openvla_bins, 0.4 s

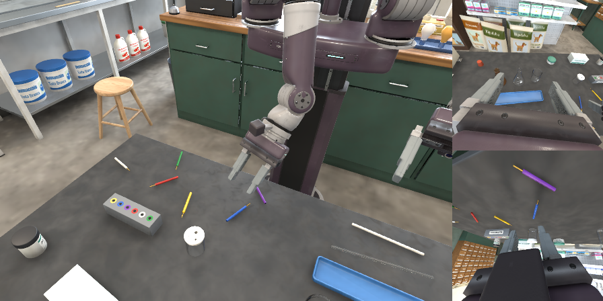R 39 73 623, -50 84 21, 78 54 -31, 44. L 316 56 394, -54 81 -20, -77 -39 51, 94. Camera 542, 1 -76 -65

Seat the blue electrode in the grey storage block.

134 145 129 105 172 131 119 128 128 128 128 128 128 255
